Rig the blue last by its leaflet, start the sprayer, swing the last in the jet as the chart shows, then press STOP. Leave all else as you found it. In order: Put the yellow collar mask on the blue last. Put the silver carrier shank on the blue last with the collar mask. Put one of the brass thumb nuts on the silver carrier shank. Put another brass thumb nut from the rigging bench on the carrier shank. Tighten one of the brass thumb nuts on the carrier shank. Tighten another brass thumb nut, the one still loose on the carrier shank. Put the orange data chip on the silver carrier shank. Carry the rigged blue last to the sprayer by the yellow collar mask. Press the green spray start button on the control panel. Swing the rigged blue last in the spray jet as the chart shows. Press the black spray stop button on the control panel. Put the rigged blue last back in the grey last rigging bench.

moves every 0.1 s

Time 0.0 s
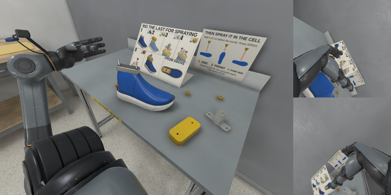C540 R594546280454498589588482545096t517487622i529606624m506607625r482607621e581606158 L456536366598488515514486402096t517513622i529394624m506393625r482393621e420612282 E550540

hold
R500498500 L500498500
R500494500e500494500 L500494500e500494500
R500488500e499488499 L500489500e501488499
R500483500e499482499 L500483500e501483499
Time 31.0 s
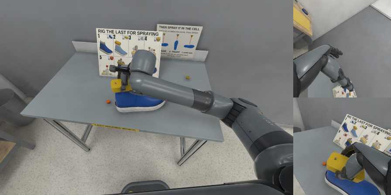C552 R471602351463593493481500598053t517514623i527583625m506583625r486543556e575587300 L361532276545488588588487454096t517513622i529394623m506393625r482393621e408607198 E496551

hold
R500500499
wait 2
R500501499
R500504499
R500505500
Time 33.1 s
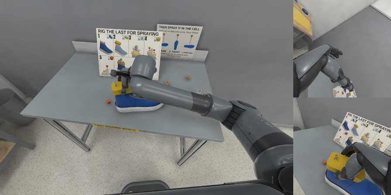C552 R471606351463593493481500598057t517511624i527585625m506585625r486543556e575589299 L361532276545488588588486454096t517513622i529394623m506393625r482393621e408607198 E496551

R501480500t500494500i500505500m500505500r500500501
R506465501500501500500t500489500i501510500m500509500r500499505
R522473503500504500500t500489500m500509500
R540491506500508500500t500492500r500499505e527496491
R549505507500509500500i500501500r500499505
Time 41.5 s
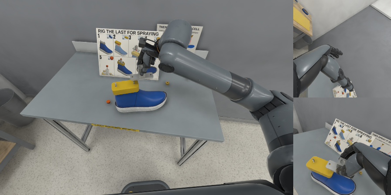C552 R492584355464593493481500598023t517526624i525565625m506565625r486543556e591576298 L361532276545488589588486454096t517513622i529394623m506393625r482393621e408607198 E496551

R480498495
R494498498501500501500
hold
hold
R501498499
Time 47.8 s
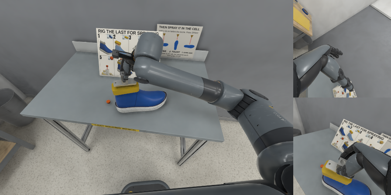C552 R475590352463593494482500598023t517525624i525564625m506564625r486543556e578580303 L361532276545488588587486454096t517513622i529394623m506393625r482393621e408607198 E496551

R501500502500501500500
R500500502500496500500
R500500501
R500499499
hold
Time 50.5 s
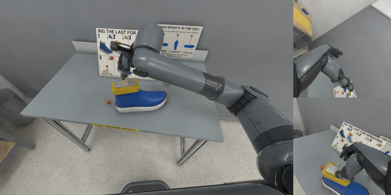C552 R475585353463593493480499598051t516513624i527580625m506580625r487542561e577578304 L361532276545488588588486454096t517513622i529394623m506393625r482393621e408607198 E496551

hold
R499500500r500499504
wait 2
Rr500500501
hold
Ri500501500m500499500
Rt500495500i500507501m500490497
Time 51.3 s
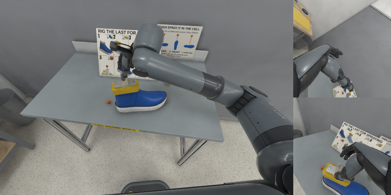C552 R475585353463593493480499598056t516510624i527583625m506583625r487540567e577578305 L361532276545488588588486454096t517513622i529394623m506393625r482393621e408607198 E496551

Rt500486500i501515501m500471481
Rt501480499i502519500m500465462
Rt501481498i502515498m500473459
Ri501508498
hold
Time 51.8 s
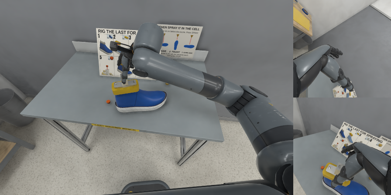C552 R475585353463593493480499598069t517488622i529604624m506545582r487540567e577578305 L361532276545488588588486454096t517513622i529394623m506393625r482393621e408607198 E496551

Rm500499494
Rm500500495
R507502505500500499500t500505501i499490501
R519507514500501497500t500511502i499484502
R530514521500502495500t500513502i499485501
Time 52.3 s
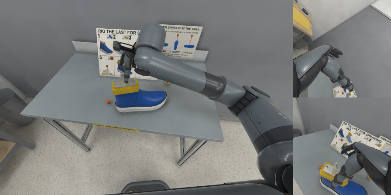C552 R478586355465593493480500598063t517490623i528596625m506544575r487540567e579577304 L361532276545488588587486454096t517513622i529394623m506393625r482393621e408607198 E496551

R535521525501502494500t500512501i499488500
R536526526501502493500i499490499e519497492
R536528526501503493500i499489500
R536527526501503494500t499503498i499490500
R535527525501502494500t499508499i499495500
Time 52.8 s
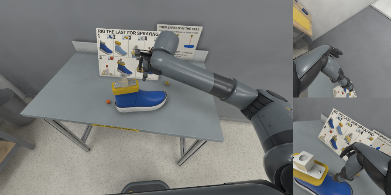C552 R498599369476597495485501599041t517503624i526578625m506544575r487540567e588577300 L361532276545488588587487454096t517513622i529394623m506393625r482393621e408607198 E496551

R536527525501502494500t500511500i500496500
R536527526501503494500t500511500
R536528526501503493500t500499500i500499500
R535527526501503493500t500503500i499493499m500500499r500500499
R535526525502503494500t500500499i500499500m500500501r500499500
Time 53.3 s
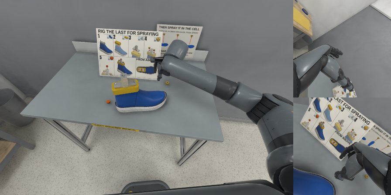C552 R518614383488599497489501599030t517512624i526573625m506544574r487540567e591578297 L361532276545488588588487454096t517513622i529394623m506393625r482393621e408607198 E496551

R536527525502502494500t500505500i500501500r500499500
R536528525501502493500t500501500i500503500m500500501r500500501
R535528526501503494500t500507500i499495499m500500499r500501499e497499503
R528530521501502495500t500502500i500501500m500500499r500501500
R517534512501501497500t500504500i500497500
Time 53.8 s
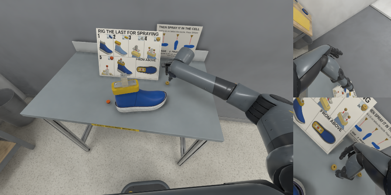C552 R537630396499600499493501600022t517519623i526570624m506544575r487541566e591579297 L361532276545488588588487454096t517513622i529394623m506393625r482393621e408607198 E496551

R506528505t500500501i500504501
R502514501t500500501
Rt500499500
hold
hold
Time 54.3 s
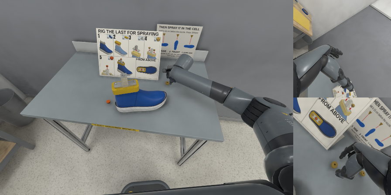C552 R538637397499600500494500600024t517518624i526574625m506544575r487541567e589582297 L361532276545488588588487454096t517513622i529394623m506393625r482393621e408607198 E496551

hold
hold
R499502500
R498504500
R497505500
R498504500
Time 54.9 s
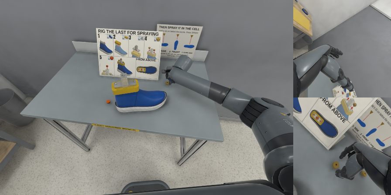C552 R537639397499600500494500600024t517518624i526574625m506544575r487541567e588582297 L361532276545488588588486454096t517513622i529394623m506393625r482393621e408607198 E496551

R498504500
R498505500
R498505500
R499505500
R499505500
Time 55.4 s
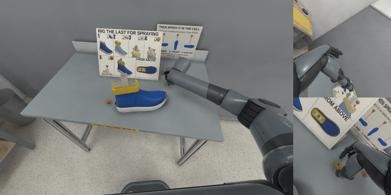C552 R537642397499600500494500600024t517518624i526574625m506544575r487541567e587583297 L361532276545488588588486454096t517513622i529394623m506393625r482393621e408607198 E496551

R499505500
R500505500
R501506500
R500506500
R500505500
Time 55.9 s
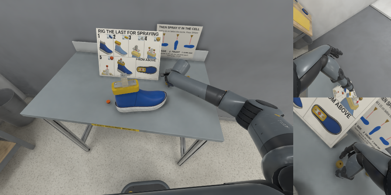C552 R536645397499600500494500600024t517518624i526574625m506544575r487541567e586585297 L361532276545488588588486454096t517513622i529394623m506393625r482393621e408607198 E496551

R500505500
R500506499
R500500500
hold
hold
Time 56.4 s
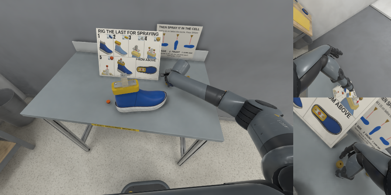C552 R536645398499600500494500600024t517518624i526574625m506544575r487541567e586585296 L361532276545488588588486454096t517513622i529394623m506393625r482393621e408607198 E496551

hold
hold
hold
R500499496500500499500t500504500i500496500
R500499494t500505500i499494500
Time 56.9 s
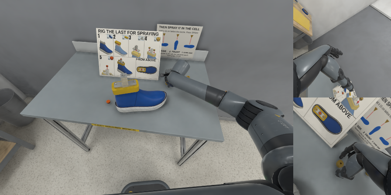C552 R536644396500600500494500600022t517520624i526573625m506544574r487541567e586585296 L361532276545488588588486454096t517513622i529394623m506393625r482393621e408607198 E496551

Rt500505500
R501499499t500505500i500494500
Rt500504500i500494500
Rt500504500i500494500
Rt500504500i500494500
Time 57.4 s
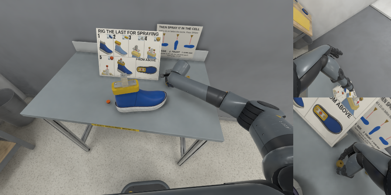C552 R537644396500600500494500600011t517526624i525564625m506544574r487541567e587585296 L361532276545488588588486454096t517513622i529394623m506393625r482393621e408607198 E496551

Rt500504500i500493500
Rt500502500i500496499
Rt501506498i500493497m500500499r500500498
Rt501510497i499490496m500500497r500500497
Rt501511497
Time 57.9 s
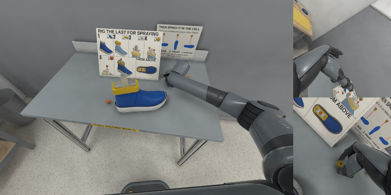C552 R537644396500600500494500600009t516527623i525562625m506544573r487541565e587585296 L361532276545488588588486454096t517513622i529394623m506393625r482393621e408607198 E496551

Rt502511498i499489497m500500497r500500497
Rm500500497r500500497
Rm500500497
Rm500500497r500500497
R500496500t503513496i499487495m500500497
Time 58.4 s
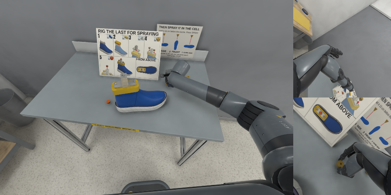C552 R537644396500600500494500600009t516527624i525561625m506544568r487541560e587585296 L361532276545488588588486454096t517513622i529394623m506393625r482393621e408607198 E496551

R500478500t504519494i499482492m500500497r500500497
R498459499t504520494i499481492m500500497r500501497
R490452493500497500500t504521494i498480492m500500497
R480456487499494500500m500501498
R472460483499492500500m500501498r500501499e504485505
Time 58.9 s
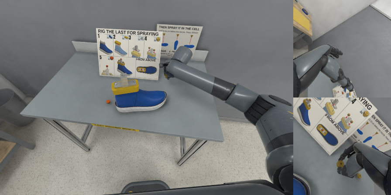C552 R531624392500600500488500599008t515528623i525561625m506545564r487542557e590579297 L361532276545488588588487454096t517513622i529394623m506393625r482393621e408607198 E496551

R469464481500491500500
R467466479500490500500
R467466479499490500500
R467466479499490500500
R467466479499490500500
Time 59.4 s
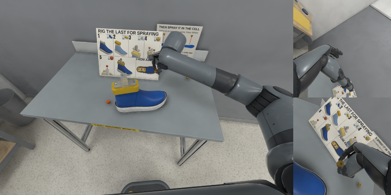C552 R513605381500600500470500595008t514528623i525561625m506545563r486542557e590573300 L361532276545488588588487454096t517513622i529394623m506393625r482393621e408607198 E496551

R468466480500490500500t506520494
R467465480500490500500
R467466479499491500500e487484512
R467467479499491500500
R466468479500490500500
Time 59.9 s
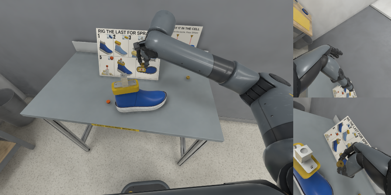C552 R495587370500600500454500589008t515528623i525561625m506545563r486542557e583566306 L361532276545488588588487454096t517513622i529394623m506393625r482393621e408607198 E496551

R465470478500489500500
R463476476500488500500
R460484475500488500500t506520494
R458492474499488501500
R458499474499488501500
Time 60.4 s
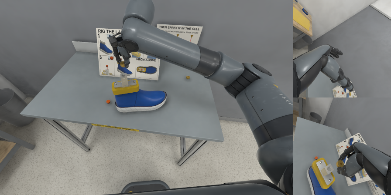C552 R473578357500600500435500576009t516528623i525561625m506545563r486542557e571562312 L361532276545488588588486454096t517513622i529394623m506393625r482393621e408607198 E496551

R466509479500490500500
R477517485500493500500
R488513492500496501500
hold
hold
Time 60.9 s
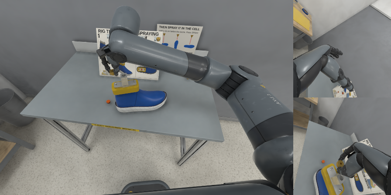C552 R465583352500600500428500570009t516528623i525561625m506545563r486542557e565564312 L361532276545488588588486454096t517513622i529394623m506393625r482393621e408607198 E496551

hold
hold
R500510499
R501520498
R501523498
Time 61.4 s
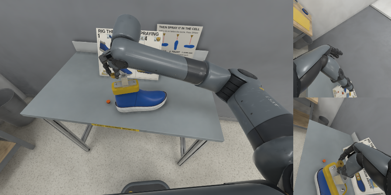C552 R465588351500600500429500570009t516528623i525561625m506545563r486542557e566567312 L361532276545488588587486454096t517513622i529394623m506393625r482393621e408607198 E496551

R501520498t506521494e505507497
R500512499
R500505499
hold
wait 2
R501501500
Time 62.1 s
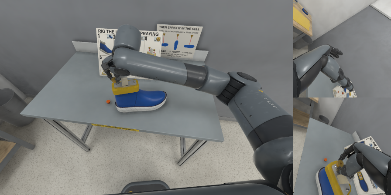C552 R465593351500600500429500570009t517528623i525561625m506545563r486542557e567569311 L361532276545488588588486454096t517513622i529394623m506393625r482393621e408607198 E496551

R500504501
R500505501
R500505500
R501505500
R501505500
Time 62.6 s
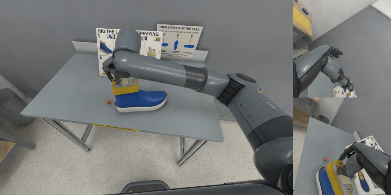C552 R465595351500600500429500570009t517528623i525561625m506545563r486542557e567570310 L361532276545488588588486454096t517513622i529394623m506393625r482393621e408607198 E496551

R501505500
R500505500
R500505500
R501505499
R500500500
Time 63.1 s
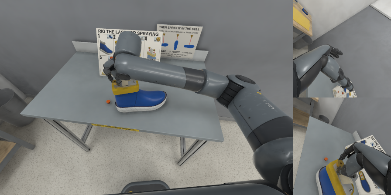C552 R465597351499600500429499570008t517529623i525562625m506545563r486542557e567571310 L361532276545488588588487454096t517513622i529394623m506393625r482393621e408607198 E496551

hold
hold
hold
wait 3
R501500499 L501499500
L502496501502501498500
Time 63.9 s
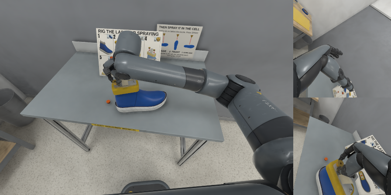C552 R465597351500600500429500570008t517528624i525562625m506545563r486542557e567571310 L361532276545488588588486454096t517513622i529394623m506393625r482393621e408607198 E496551

L505490503505503495500e499500502
L509484504509506491500e498500503
L513478504512509487500e497500504
L514473504515512483500e496501506
L515469503517515478500e495501507
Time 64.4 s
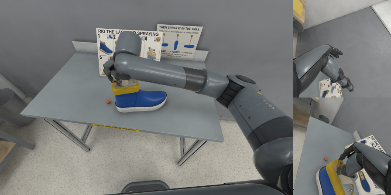C552 R465597351500600500429500570008t517528624i525562625m506545563r486542557e567571310 L367522278551464578577480440096t517513622i529394623m506393625r482393621e406607200 E496551

L515466502518518474500e494501508
L514463499519522469500e494501510
L511462497519526464500e493500511
L506463496518531460500e493500512
L501466497517536456500e492500513
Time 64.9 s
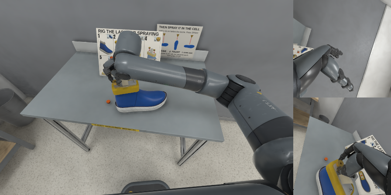C552 R465597351500600500429500570008t517528624i525562625m506545563r486542557e567571310 L372500276537415537526472408096t517513622i529394623m506393625r482393621e403607205 E496551

L494472500515540452500e493500514
L488479506512545449500e493500514
L484486514510549447500e492499515
L482494525506553446500
L485503536503556445500
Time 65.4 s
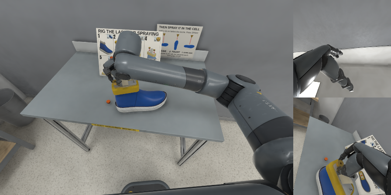C552 R465597351500600500429500570008t517529624i525562625m506545563r486542557e567571310 L363489281464409518434512426096t517513622i529394623m506393625r482393621e398606213 E496551

L491511547499558444500
L501519557496559443500
L512526563493558443500
L525531566489557444500
L538534566485556445500
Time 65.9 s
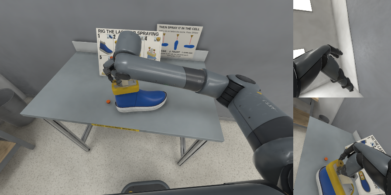C552 R465597351500600500429500570008t517529624i525562625m506545563r486542557e567571310 L365503314451473583448586497096t517513622i529394623m506393625r482393621e394605221 E496551

L551538566480553446500
L561546565473547449500
L567555561466538457500
L568561550462530466500
L566562536461524473500e489487517
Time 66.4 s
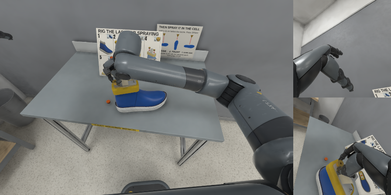C552 R465597351500600500429500570008t517528624i525562625m506545563r486542557e567571310 L400532347530536589521588458096t517513622i529394623m506393625r482393621e388600231 E496551

L561560522461519478500e490487516
L556557511462515483500e490487514
L548553502465511487500e491488512
L541548496468509490500e493490511
L533541492472506493500
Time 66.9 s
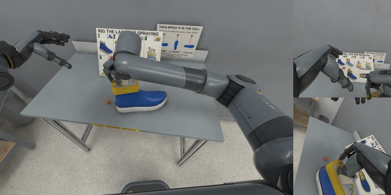C552 R465597351500600500429500570008t517529624i525562625m506545563r486542557e567571310 L430563350565565540524533409096t517513622i529394623m506393625r482393621e384594239 E496551

L526533490477504496500
L519526490481503498500
L513519491486503499500
L508512494491502499500
L504505497
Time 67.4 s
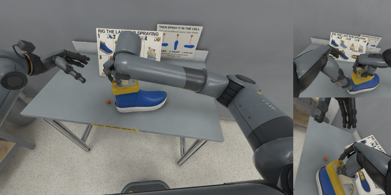C552 R465597351500600500429500570008t517528624i525562625m506545563r486542557e567571310 L440576345570570514519501402096t517513622i529394623m506393625r482393621e382591241 E496551

hold
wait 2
Rt502510497i499489496
R501496500t501500500i500499500
R502477500t500499500i500501500
R505459502500503500500t500498500i500501500
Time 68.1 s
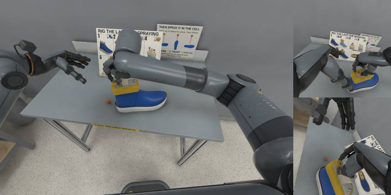C552 R465593351500600499429500570010t517528624i525564626m506545563r486542557e567569310 L440577345570571514519500402096t517513622i529394623m506393625r482393621e382591241 E496551

R515464508501509500500t500498500i500502499m500500501
R526481514500515499500t500492500i501509500m500499505r500499505
R532493517500518500500t500491500i501511500m500500506
R533499518500519500500t500493500m500500506r500499505
R535502519500519500500m500500506r500499505
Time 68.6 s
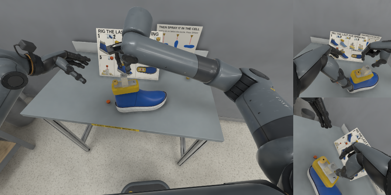C552 R478583358500600500449500586023t517519624i526573625m506545569r487541561e573565310 L440576345570571514519500402096t517513622i529394623m506393625r482393621e382591241 E496551

R537504520500518499500i500501500m500499505r500499505 L500500500
R541511522500515499500m500499504e522501492
R544517524500512500500
R545521525500509500500r500500501
R544522525500507500500m500500501
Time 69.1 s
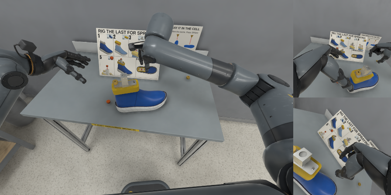C552 R501590370500600500473500596024t517518624i526574625m506544574r487540566e584567305 L440576345570571514519500402096t517513622i529394623m506393625r482393621e382591242 E496551

R544522524500506499500
R544522523500506499500
R543522523501506500500
R544523524501507500500e516502488
R544522524500507500500
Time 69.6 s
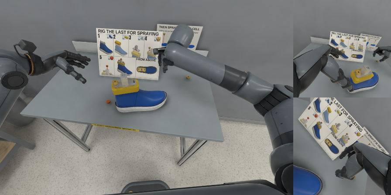C552 R524602383500600500485500599024t517518624i526574625m506544575r487540567e594570298 L440576345570571514519500402096t517513622i529394623m506393625r482393621e382591242 E496551

R544522524500507500500
R544523524500506500500
R544522524501506500500
R544522524501507500500
R544522523500507500500
